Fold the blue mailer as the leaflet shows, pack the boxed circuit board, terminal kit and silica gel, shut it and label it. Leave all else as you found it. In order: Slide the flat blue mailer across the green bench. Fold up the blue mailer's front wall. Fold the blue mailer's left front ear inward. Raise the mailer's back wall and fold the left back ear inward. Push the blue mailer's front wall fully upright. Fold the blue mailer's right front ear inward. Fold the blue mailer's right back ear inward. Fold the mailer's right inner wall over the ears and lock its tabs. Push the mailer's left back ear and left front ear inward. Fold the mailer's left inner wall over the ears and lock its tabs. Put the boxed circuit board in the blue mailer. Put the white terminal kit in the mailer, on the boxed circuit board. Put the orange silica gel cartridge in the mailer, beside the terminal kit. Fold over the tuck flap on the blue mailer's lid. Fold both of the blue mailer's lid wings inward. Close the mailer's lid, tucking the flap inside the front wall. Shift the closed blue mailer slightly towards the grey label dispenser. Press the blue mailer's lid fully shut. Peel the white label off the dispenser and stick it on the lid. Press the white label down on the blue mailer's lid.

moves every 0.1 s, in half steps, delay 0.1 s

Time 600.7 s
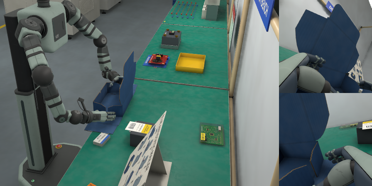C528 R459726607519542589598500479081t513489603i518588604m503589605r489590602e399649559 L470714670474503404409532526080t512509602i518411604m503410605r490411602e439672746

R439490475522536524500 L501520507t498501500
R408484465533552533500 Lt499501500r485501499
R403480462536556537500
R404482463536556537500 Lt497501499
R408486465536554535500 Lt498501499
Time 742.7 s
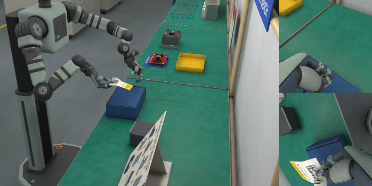C528 R468689624599510499490599488000t513534604i518542605m503543605r489539602e388683585 L503699657515572432442451435000t510463601i519460605m503458605r490458602e461646732

R537538604514492527500e497544614
R541540608515486529500e498534616
R530530576511488523500e497520585
R511512532e501506536
hold
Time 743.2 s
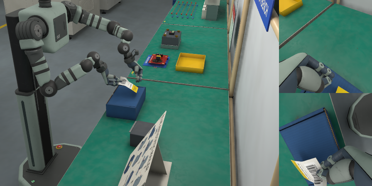C528 R476699646595532508469595497000t513534604i518542605m503543605r489539602e387690609 L503699657515572432442451435000t510463601i519460605m503458605r490458602e461646732

hold
hold
hold
Rt502514495i499491496
R499498502 L496498503
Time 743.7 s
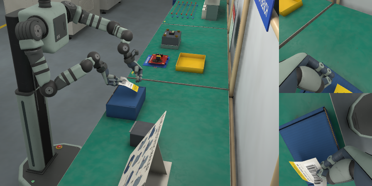C528 R476699645595531509469595497000t513534604i518542605m503543605r489539602e387690609 L503699657515572432442451435000t510463601i519460605m503458605r490458602e461646732

L497498501
hold
hold
hold
R495512497500502500500
R494526495500504500500
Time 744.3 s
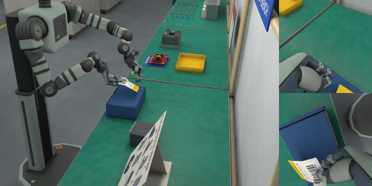C528 R476699645595531509469595497000t513534604i519542605m503544605r489539602e387690607 L503699657515572432442451435000t510463601i519460605m503458605r490458602e461646732

R494532490500506500500
R494530490500506500500 L496498494
R494528495 L494498471e508486473
R495524497 L489500444e515472450
R495520497 L487500430e516466434
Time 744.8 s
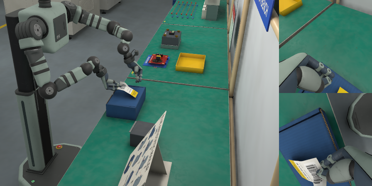C528 R474707644595531505469595498000t513534604i519542605m503544605r489539602e390686596 L503699653515572432442451435000t510463601i519460605m503458605r490458602e463643726

R495520497 L488500428e511468430
R496512500 L488502432e505478434
L490508442e498494444
Rt502514494i497490495 L493522468e492512465
L495538491
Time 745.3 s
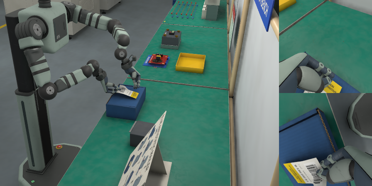C528 R474710643595531505469595498000t513534604i519542605m503544605r489539602e391685593 L500701636515572432442451435000t510463601i519460605m503458605r490458602e463640711

L496544503
Ri501492497 L496540503
L498532504
L497524501
Rt502513495i499489496 L497522501
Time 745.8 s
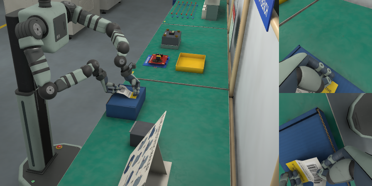C528 R474710643595531505469595498000t513535604i518543606m503544605r489539602e391685593 L500711635515572432442451435000t510463601i519460605m503458605r490461601e462644711

L496524500
hold
hold
R500500500m500499500 L495520497t499500499
Lm499497501
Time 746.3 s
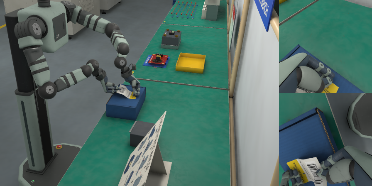C528 R474710644595531505469595498000t513534604i518542606m503543605r489539602e391685593 L500711636516572433442452435000t511464602i519460605m503462604r491465599e462644711

Lm499496502
hold
R501500498
Lt499500499m499495502
Lt500500499
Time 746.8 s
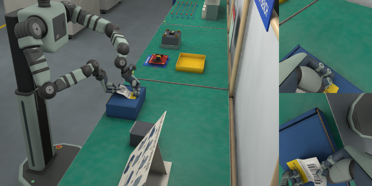C528 R474710644595531505469595498000t513534604i518542605m503543605r489539602e391685593 L500712636515572433442452435000t511465601i519460605m503462604r491465599e462644710

hold
hold
Rt501510496i499493497 L493514497m498494503
Rt500504499i500498499m500499500 L493508497
Rt500499500i500501500m500501500
Rr500501500
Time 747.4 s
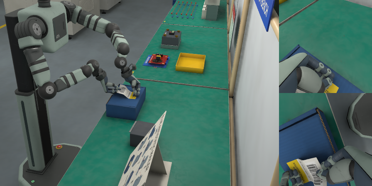C528 R474711643595531505469595498000t513533605i517541605m503543605r489539602e391685593 L500711636515573433442452435000t511465600i519461605m503461604r491464599e462644710

R501500498i500502501m500502500r500502500 L489510499
Rt500500499i500503501m500502500r500502500 L484510501
R503500499t500498500i500506501m500504500r500504500 L477510502
R501498498t500493500i500512501m500507500r500507500 L471510506
Rt500493500i500515499m500507500r500511500 L466510506
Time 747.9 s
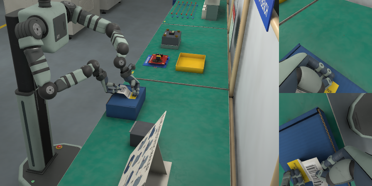C528 R474711643595531505469595498002t513530604i517544606m503546605r489542602e391685593 L498711636515572432442451435000t511465600i519461605m502460605r491463600e462644712

R498500499500502500500t500496500i500513497m500507500r500508500 L468510507m499497501
R498504499t500499500i500503499m500507501r500506500 L468510507
Rt500501500i500498500m500507501 L471510506
R491504500i500496501m500508502 L478510505
R484504501m500509502 Lm500497501
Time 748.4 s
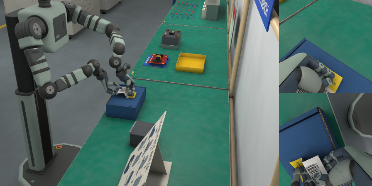C528 R475710643595531504469595499014t513526604i517554605m503549604r489553602e391685594 L492711637516572432442451435000t510465600i519461605m502460604r491463600e462645713

R479504503m500509502
R477502502m500508502
R479500503 Lm500498501
R479500503
R478500505m500503501
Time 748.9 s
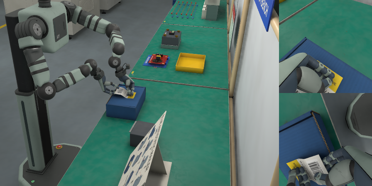C528 R470710644595531504469595499016t513526604i517553606m504556606r489553602e389685591 L492711637515572432442451435000t510465600i519461605m503460604r491463600e462645713

R478498505
R486498502m500499500 Lt501499501
Rm500496499
R499500502m500495499
Lt500499500
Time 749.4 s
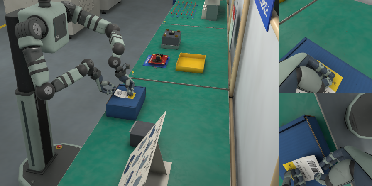C528 R466710645595531504469595498016t513526604i517553605m503555606r489553602e389684589 L492711637515572432442451435000t511465601i519460605m503460605r491463600e462646713

R497496496t500498500i500502500m500501500r501502500
R487480472t500494500i500505500m500505500r501506500
R477466447t500491500i500509500m500509500r500509500
R476470440t500489500i500510500m500510500r500510500 L493508501
R483482443501500498500 L496510500
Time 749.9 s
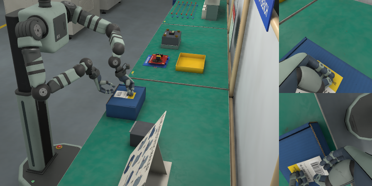C528 R463705637595531504469595499028t513519604i517560606m503560606r490560602e375689595 L492711637515572432442451435000t511465601i519460605m503460605r491463600e462646713

R490486447499500497500r500504500 L500510500
R492488447497502496500
R491488445 L503508499
R489490444497502501500 L505508498
R486492445e507510537 L508508497
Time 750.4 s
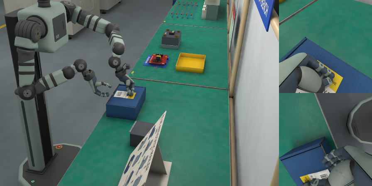C528 R460702624595530504470595499040t513513604i517565605m503565606r490566602e361691604 L492712637515572433442451435000t511465601i519460605m503460604r491464599e462645713

R486494440497500501500e530506516 L508508497
R487494439497500501500e540502490 L508508497
R488494441e541494466 L509508495
R494494462e527494466 Lt501500499
Re510496483
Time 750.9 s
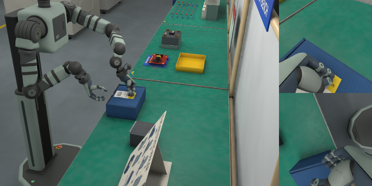C528 R456700609595531505469595499040t513513604i517565605m503565606r490566602e368692603 L494712636515573433442451435000t511465601i519460605m503461604r491464599e462645712

Lm499497502
hold
hold
hold
L496490503
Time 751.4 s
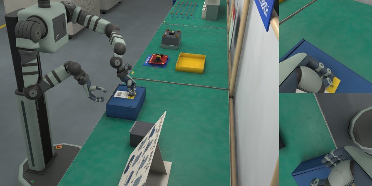C528 R456700609595531505469595499040t513513604i517565605m503565606r490566602e369692602 L494712636515573433442451435000t511465601i519460605m503461604r491464599e462645712

L489474508
L466472524m500499500
L441482540t501499500e505494536
L429494546498500499500e508484535
L435500542e510476525
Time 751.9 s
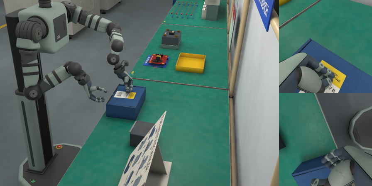C528 R457700608595531505469595499040t513513604i517565605m503565606r490566602e368692603 L486708642515572432442451435000t511465600i519460605m502458606r490458602e463642718

L455510529m501501499e507482512
R500500500 L475516515500500500500e503492504
L488518506t501499500e500498500
L495518502e501498498
L497514501e501496494
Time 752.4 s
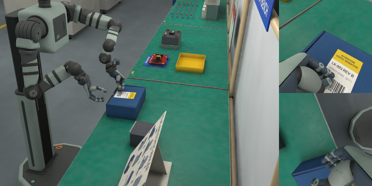C528 R457700608595531505469595499040t513513604i517565605m503565606r490566602e368692603 L477711648515572432442451435000t511465601i519460605m503458605r490459602e464640719

L496512498e501496494
L495510493e500500491
L493508486m500501500
L491508473r499495502
L488508461
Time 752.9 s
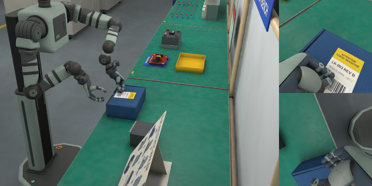C528 R456700609595531505469595499040t513513604i517565605m503565606r490566602e368692603 L477712647515572432442451435000t511465601i519460605m503459605r491463600e464639716

L487508454t502498501
L490508455
L507508468t501498500
L523508480
L537506487t501498499
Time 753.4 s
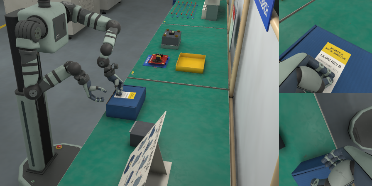C528 R456700609595531505469595499040t513513604i517565605m503565606r490566602e369692603 L477712638515572433442451435000t511465602i519460605m503460605r491464599e463639708

L541506493
L536508508
L528508525
L524508538
L522508542t501498499
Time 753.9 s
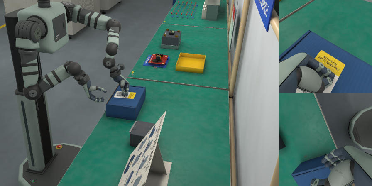C528 R456700608595531505469595499040t513513604i517565605m503565606r490566602e369692603 L485712638515572432442451435000t511465602i519460605m503461604r491465599e464637712

L524508538
L526508530
L532508516
L540508504e499504502
L544506497m500498501e498506495
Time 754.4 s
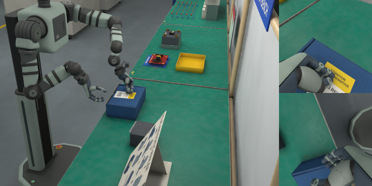C528 R456700609595531505469595499040t513513604i517565605m503565606r490566602e369692603 L492712644515572432442451435000t511465601i519460605m503461604r491465599e465636717

L540508495t501498500
L526508497
hold
Lt501498499
Lm499498501
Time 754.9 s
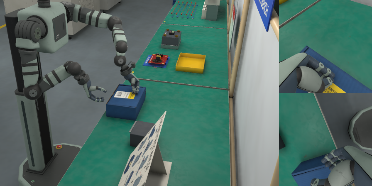C528 R456700609595531505469595499040t513513604i517565605m503565606r490566602e369692603 L499712643515572432442451435000t511465602i519460605m503461604r491465599e465635716

R498498499t500499500i500502500m500501500r500501500 L502504501t501499499m499497501
R493494492t500495500i500505500m500505500r500505500 L502482505t501507501i500495502m499490502r498488504
R485490486t500494500i500507500m500507500r500506500 L503458512t501521502i501482503m498476504r497474505
R480486482t500495500r500505500e490490464 L499444526t501529501i500471501m500474501r499470502
R477484483e492488461 L489446541t500524500i500476500r501479500
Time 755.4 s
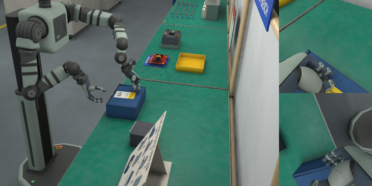C528 R454698606595531505469595499051t513508604i517571606m503571606r490571602e367691598 L500705646515572432442451435027t512483604i519445608m502440608r488441604e466631719

R477484483e495488464 L481454564t500513499i499484498m501487498
R480484482e493486468 L478462583t500504500i499492498r501494499
R482484482e493486468 L475468594m501496499
R481484484 L475468594
R479484483497502501500 L474470592t500499501
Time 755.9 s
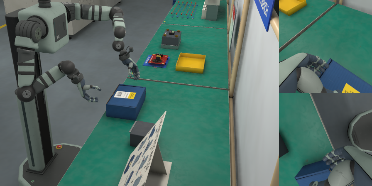C528 R449694601595531505469595499053t513507604i517572605m503572606r489572602e364687589 L494695667515572432442451435054t512495603i518429605m503428605r490428602e464625741

R481488484 L474468592
R487494490499502502500 L474468592e458488593
L477470586t500499501
L485484555t500499500
L493494519
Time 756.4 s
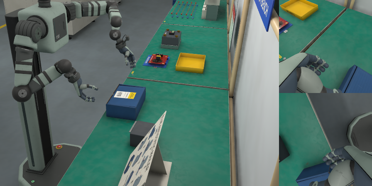C528 R446693599595532503468595498053t513507604i517572605m503572606r489572602e362685585 L489688689515572432442451435053t512494605i518428605m503428605r490428602e455621763

hold
hold
hold
hold
hold
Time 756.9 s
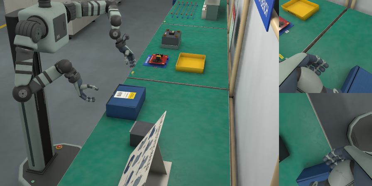C528 R447693598595532503468595498053t513507604i517572605m503572606r489572602e362685585 L489688689515572432442451435053t512493604i518428605m503428605r490428602e454621763

hold
hold
hold
hold
hold
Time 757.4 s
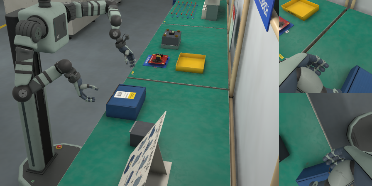C528 R447693598595532503468595498053t513507604i517572605m503572606r489572602e362685585 L489688689515572432442451435053t512493604i518428605m503428605r490428602e455621763

hold
hold
hold
hold
hold
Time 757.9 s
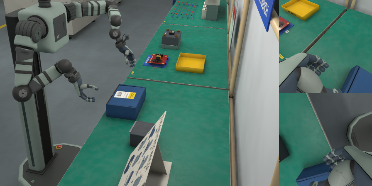C528 R447693598595532503468595498053t513507604i517572605m503572606r489572602e362685585 L489688689515572432442451435053t512493604i518428605m503428605r490428602e455621763

done
